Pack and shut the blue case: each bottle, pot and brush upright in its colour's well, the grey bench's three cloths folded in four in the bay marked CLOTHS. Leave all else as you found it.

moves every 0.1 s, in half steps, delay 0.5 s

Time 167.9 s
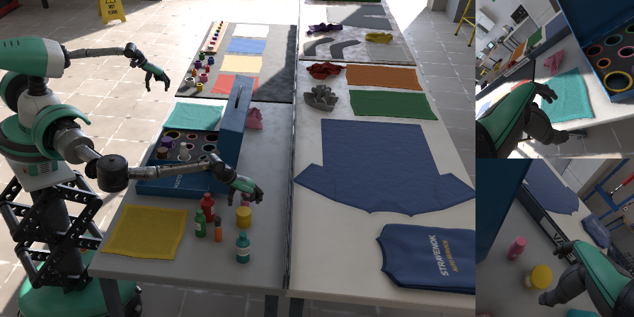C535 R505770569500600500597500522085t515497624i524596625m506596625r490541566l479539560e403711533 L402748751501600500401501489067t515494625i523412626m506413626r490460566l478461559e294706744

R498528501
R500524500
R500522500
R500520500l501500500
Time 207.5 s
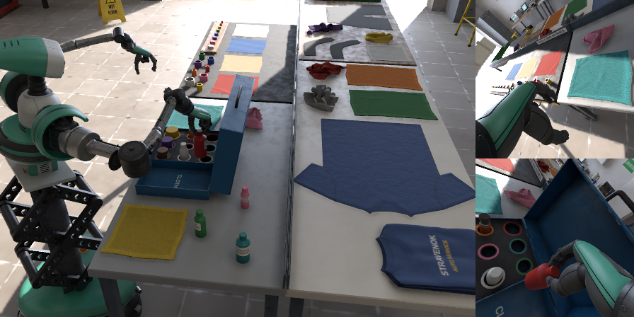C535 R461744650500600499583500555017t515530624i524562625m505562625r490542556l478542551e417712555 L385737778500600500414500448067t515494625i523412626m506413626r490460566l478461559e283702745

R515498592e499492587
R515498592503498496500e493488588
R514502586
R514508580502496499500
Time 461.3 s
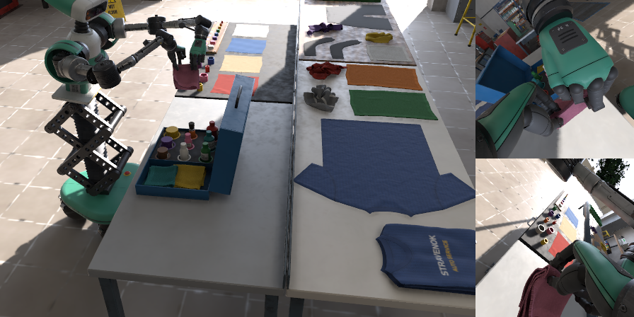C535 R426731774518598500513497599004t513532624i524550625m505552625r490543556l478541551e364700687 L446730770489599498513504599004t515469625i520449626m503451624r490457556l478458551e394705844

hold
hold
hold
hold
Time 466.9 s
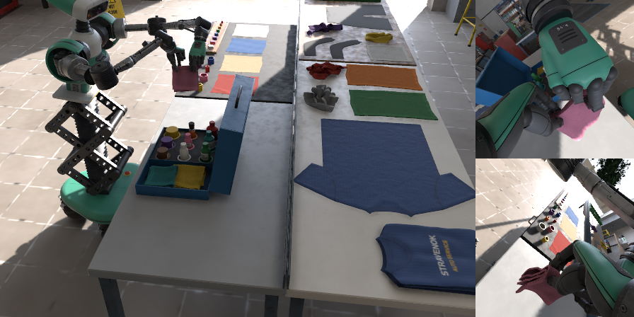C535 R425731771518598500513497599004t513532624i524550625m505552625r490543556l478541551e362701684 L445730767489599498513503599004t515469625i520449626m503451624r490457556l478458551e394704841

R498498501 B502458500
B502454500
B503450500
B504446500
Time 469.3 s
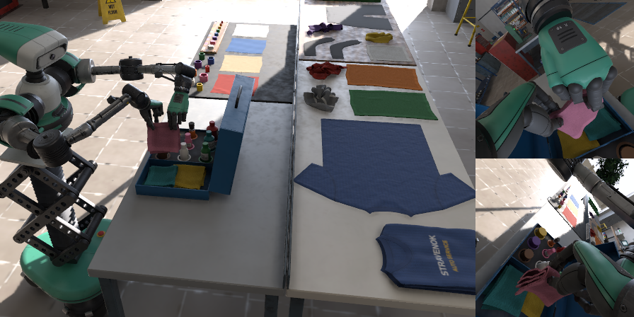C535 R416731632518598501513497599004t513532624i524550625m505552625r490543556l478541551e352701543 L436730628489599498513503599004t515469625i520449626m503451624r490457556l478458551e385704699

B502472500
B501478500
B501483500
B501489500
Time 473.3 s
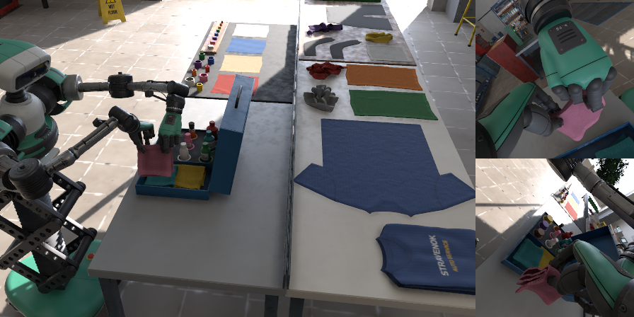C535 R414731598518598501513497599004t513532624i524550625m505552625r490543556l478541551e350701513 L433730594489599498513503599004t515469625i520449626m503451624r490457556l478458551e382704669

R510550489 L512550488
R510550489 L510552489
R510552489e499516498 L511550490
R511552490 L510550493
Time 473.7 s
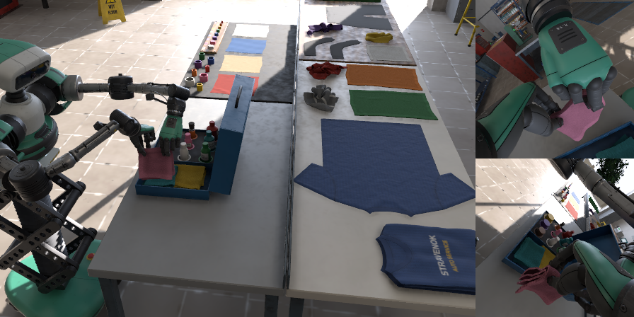C535 R415735597518598500513497599004t513532624i524550625m505552625r490543556l478541551e350703512 L434734593489599498513503599004t515469625i520449626m503451624r490457556l478458551e382706668

R510552493 L511552495
R510552502 L510552502
R510548511 L510546511
R510536526 L509536529
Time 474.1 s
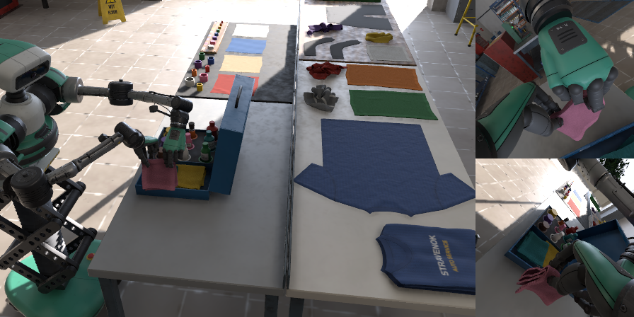C535 R417745595518598501512497599004t513532624i524550625m505552625r490543556l478541551e349708511 L437745591489599498513503599004t515469625i520449626m503451624r490457556l478458551e382711663

R509524542 L509524542
R507516552e524500533 L509514551e503506539
R506510555e524496533 L505510553e502504541
R505510553 L505510553e500506542
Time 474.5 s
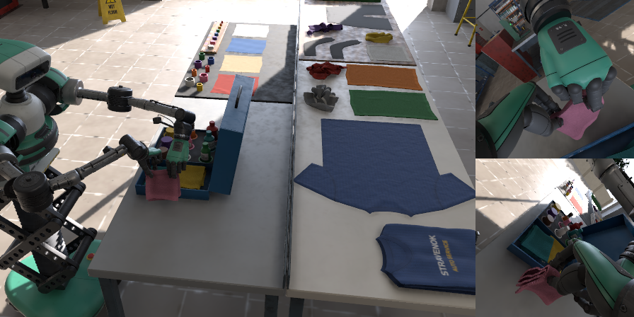C535 R419757594517598501512497599004t513532624i524550625m505552625r490543556l478541551e349712512 L439756590489599498513503599004t515469625i520449626m503451624r490457556l478458551e381715659

R504514551 L504514551
R506516550 L506516550
R506518550 L506518550
R505520548 L504520551
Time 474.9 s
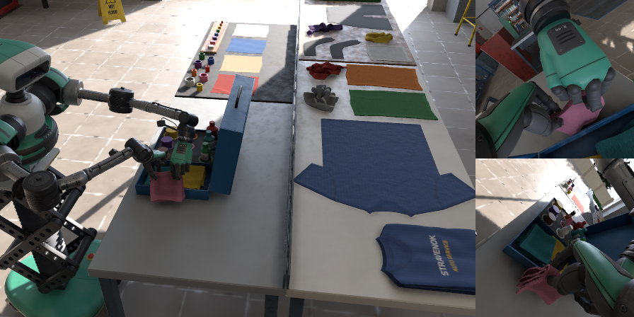C535 R421763602517598501512497599004t513532624i524550625m505552625r490543556l478541551e354714517 L441763597489599498513503599004t515469625i520449626m503451624r490457556l478458551e382718664

R504520547 L504520547
R503516539 L503516539
R503512530 L503514530
R502510523 L503510525
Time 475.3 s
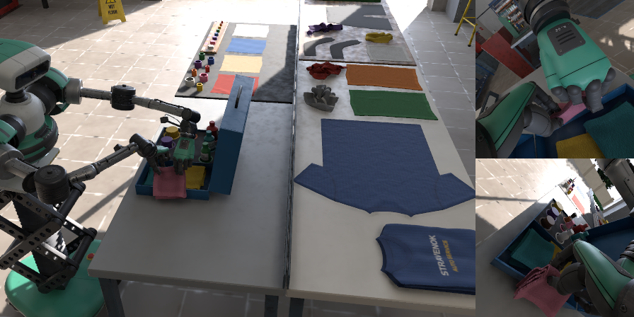C535 R423766613517598501512497599004t513532624i524550625m505552625r490543556l478541551e359715525 L443766609489599498513503599004t514469625i520449626m503451624r490457556l478458551e381720673

R501510521e507498519 L501510521
R502508519 L500508520
R502508519 L500508520
R502510519 L503510521
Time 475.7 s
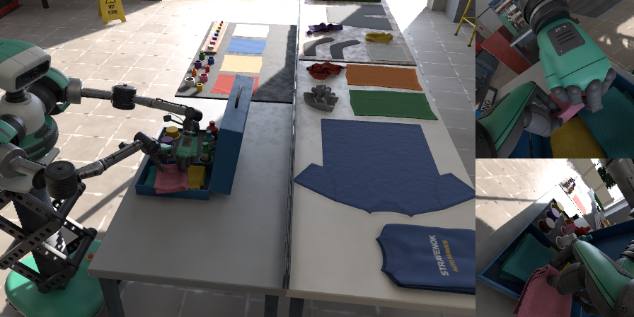C535 R424770623517598500512497599004t513532624i524550625m505552625r490543556l478541551e362717533 L444770618489599498513503599004t514469625i520449626m503451624r490457556l478458551e381722678

R502510519 L503510521
R501510521 L502510519
R500510520 L500510520
R500510520 L500510520
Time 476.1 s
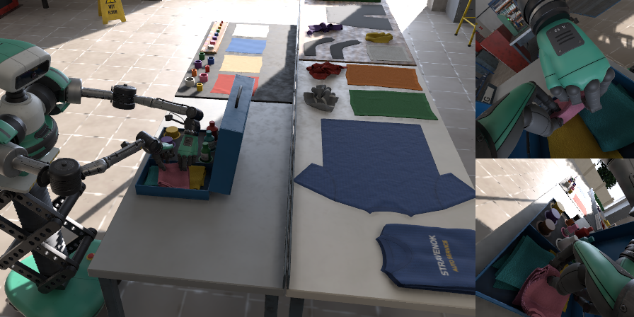C535 R425773628518598501512497599004t513532624i524550625m505552625r490543556l478541551e364718537 L444772623489599498513503599004t514469625i520449626m503451624r490457556l478458551e380723680

R502510519 L502510519
R502512519 L502510519
R501512517 L501512517
R501510517 L501512517
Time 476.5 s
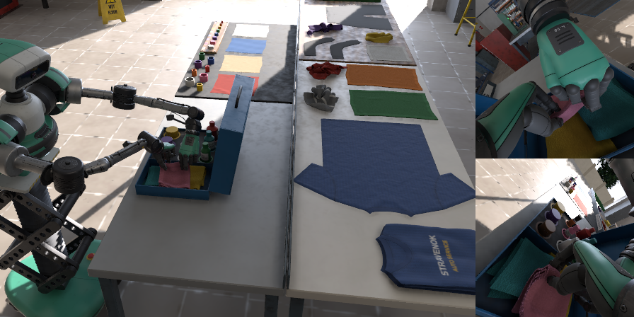C535 R425775632518598501513497599004t513532624i524550625m505552625r490543556l478541551e365719541 L445775628489599498513503599004t514469625i520449626m503451624r490457556l478458551e380724682

R501508515 L501510515
R500506509 L501504511
hold
R500500500
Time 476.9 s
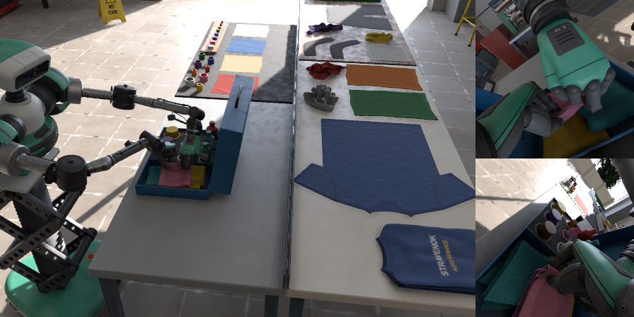C535 R426778636518598501512497599004t513532624i524550625m505552625r490543556l478541551e365721545 L445777632489599498513503599004t514469625i520449626m503451624r490457556l478458551e379725683

hold
Rt504527490i496488495m500488494
Rt504520493i497495497m500494496r500499502l500499501 L500500500t502479493i501510496m502504497r500501502l500501501
Rt502504498i500510501m500507499r500498506l501498505 Lt501494498i503494500m502492500r500504504l500501503
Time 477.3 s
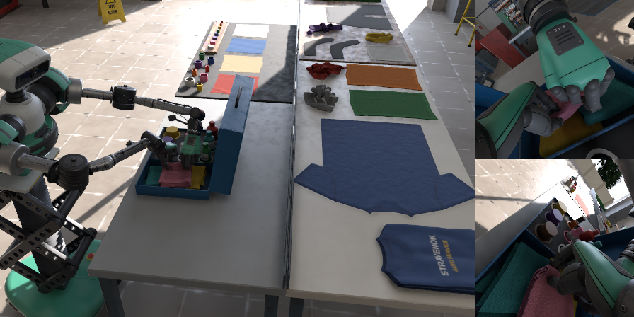C535 R426780639518598501512497599004t513532624i524550625m505552625r490543556l478541551e366722548 L446779635489599498513503599004t514469625i520449626m503451624r490457556l478458551e379726684

Rt501493500i500516501m499516500r500499506 Lt500505499i503486499m502483500r500502508l501502507
Rt501490500i500517499m500516500r500498508l500499504 Lt500507499i500483500m501481500r500501507l501501504
Rt501489501i498514498m500513500l500500502 Lt500509500i500483498m501484500r500500505
R501498502t500495500i499506499m500504500l500500502 Lt500505501i500492500m501494501l500500502
Rt500499500i500501500 Lt500501501i500498500r500500502
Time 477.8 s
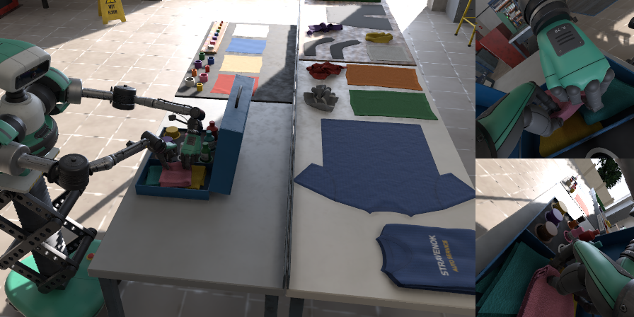C535 R426780639518598501512497599005t514533624i524551625m507553625r490543557l478541552e366722548 L446779635489599498513503599005t515469625i522449626m504450625r490458557l478459552e379726683

Rt500501500l500500502 Lt500499500i500502501m500502501r500500501
Rt500506500i500501500 L499498503l500500501
R499498503t501510499i499499500m500498499r500500498l501500500 Lm500501500
R499496503t501514497i499497499m500495498r500500497l501501497 L499496503
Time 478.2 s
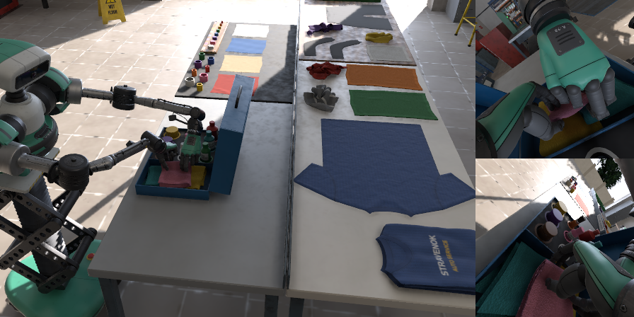C535 R426780639518598501512497599030t515525624i524569625m506570625r490540565l478539556e366722548 L446779635489599498513503599029t515475624i523432625m506431625r490460565l479460557e379726683

R499494503 L499494503l501501501
R501492502t500503499i500498500m500498500r500500497 L501492502
R499490503t499497501i500501501m500501501r500500497l500500498 L501490502
R499488503t499495502l500500498 L499488503
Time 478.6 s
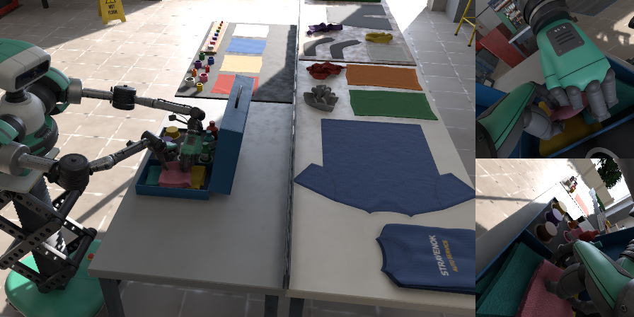C535 R426780639518598501512497599031t515525624i524570625m506570625r490540566l478539559e366722549 L446779635489599498513503599031t515476624i523430626m506430626r490460566l478460559e379726684

R501484502r500501498 L499484503
R501478502r500501500 L499478503
R500472500t500492501i501500500m500502501r500499504l500499503e503480496 L500472500e503484507
R499464498r500499504 L499464498e504480509
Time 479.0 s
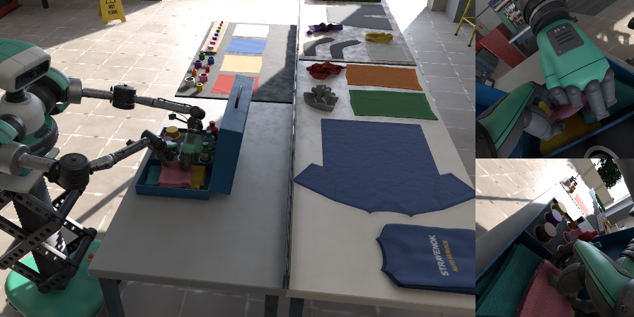C535 R426779640518598501513497599015t516537622i523568624m506566623r490540563l479540556e366721549 L446778636489599498513503599030t515476624i523431626m507430626r490460566l479461560e379725684

R498456496 L500458496
R497454495t500497500m500501500r500500502l500500502 L499454494
R498454492 L499454494
R499460494r500500502l500500502 L497460495
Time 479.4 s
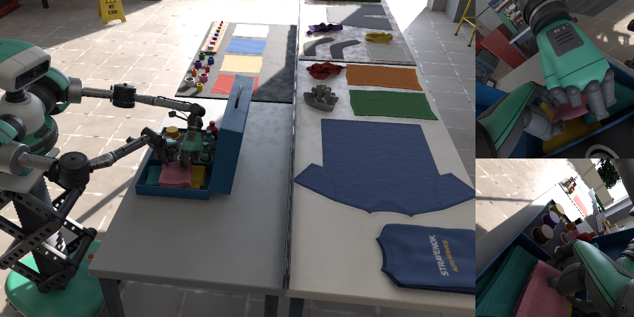C535 R426775640518598501512497599021t515532624i523569625m506567624r490541560l479540554e366720549 L446775636489599498513503599030t515476624i523431626m507430626r490460566l479461560e379724685

R498468496r500501501 L498468496
R499482498l501500501 L499482498
hold
hold
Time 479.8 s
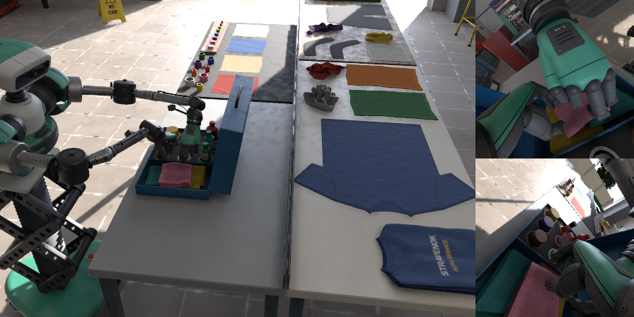C535 R426767640518598501513497599029t515525624i524569625m506569625r490540564l478539557e367715547 L446766635489599498513503599030t515476624i523431626m507430626r490460566l479461560e380720687

hold
hold
R496496497 L499492503500496500500
R495494494501502502500 L498484505500492500500
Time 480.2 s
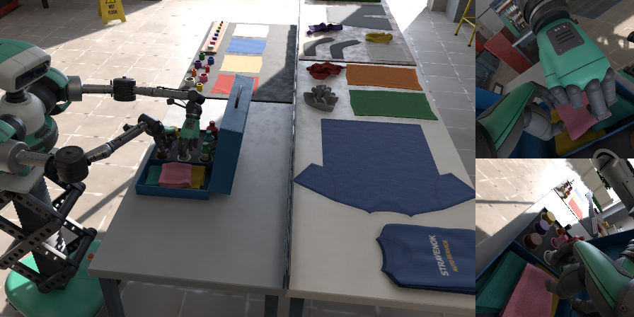C535 R426760639518598501513497599030t515524624i524569625m506569625r490540566l478539559e367712546 L446760635489599498513503599030t515476624i523431626m507430626r490460566l479461560e380718687

R490490489503502501500 L499472512497486499500
R487486486503502501500 L499462516496480497500
R485482483504502500500 L499452521498474496500
R483480479505502502500 L497444521498468496500e479482559
R479478475506502504500e488488461 L498440523496466497500
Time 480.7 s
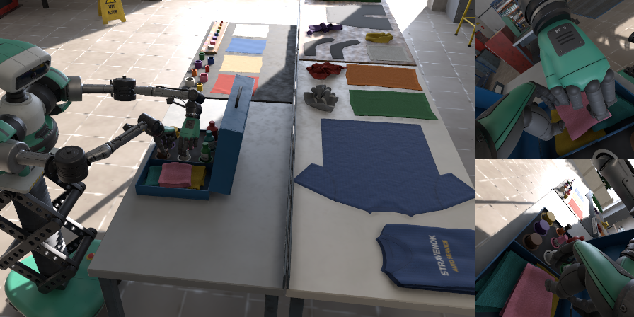C535 R426760638518598501513497599030t515524624i524569625m506569625r490540566l479539559e367712546 L446759635489599498511503599030t515476624i523431626m507430626r490460566l479461560e380718687

R475474470506504504500 L500440524496466497500
R476472467506504504500 L500444524496468495500
R475474465508504503500 L501446521495468494500
R471476463508504503500 L502450519494468492500
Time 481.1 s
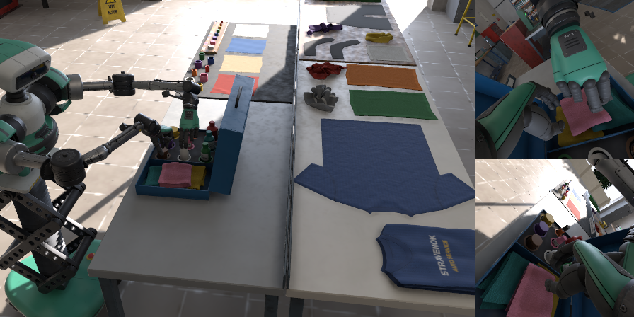C535 R423757635517598503514494599030t515524624i524569625m506569625r490540566l479539559e366712541 L446750638492600495495505600030t515476624i523431626m507430626r490460566l479461560e377717696

R470478461509504505500 L504452518493468490500
R472480460508506503500 L505452520493468490500
R471484458510506502500 L505450520494468492500
R470488456510506502500 L506450517494468492500
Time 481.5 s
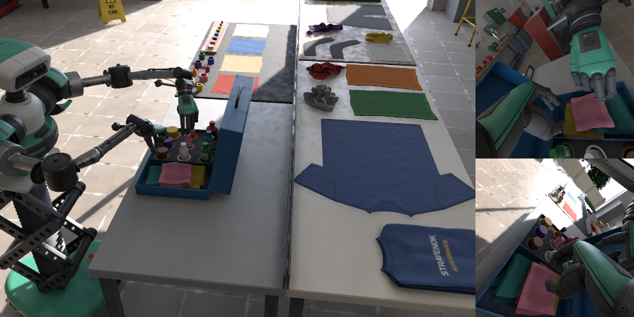C535 R418751629515599508517490598030t515524624i524569625m506569625r490540566l479539559e363710532 L446738643497599490470508595030t515476624i523431626m507430626r490460566l479461560e372713707

R472490456509508500500 L506452517494468492500
R474492455509508500500e459500451 L506454517493468490500e478480524
R473492457512506501500e455500453 L508454516493468490500
R472492456511506499500 L510454517494468492500
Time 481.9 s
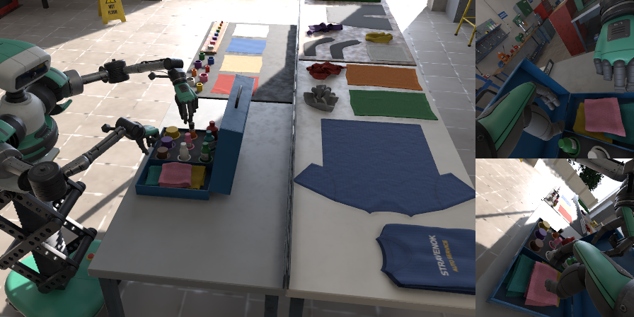C535 R412747621514598513521484596030t515524624i524569625m506569625r490540566l479539559e357710521 L447727647506599485449516585030t515476624i523431626m507430626r490460566l479461560e367710716

R472492456509506500500 L514454515496466491500
R472496456510508502500 L523454516495468489500
R474494455511508499500 L532448516495470489500
R475494457511506499500 L545446516495470489500
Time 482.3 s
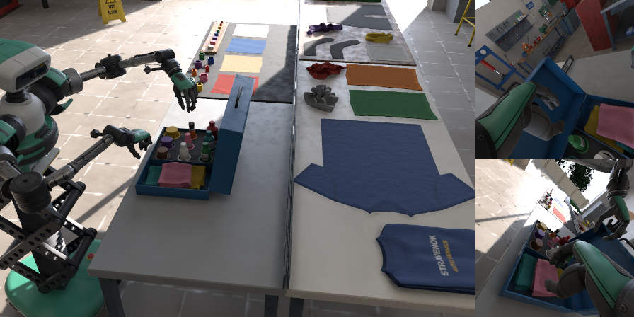C535 R406745611515597520527476593030t515524624i524569625m506569625r490540566l479539559e348711510 L449717651516597483432524569030t515476624i523431626m507430626r490460566l479461560e362707721

R476494458509506500500 L555444514497470488500
R479498461509506500500 L561446513497472488500
R481500465507506501500 L565450511497472488500
R486502471507506501500 L571458510497472488500
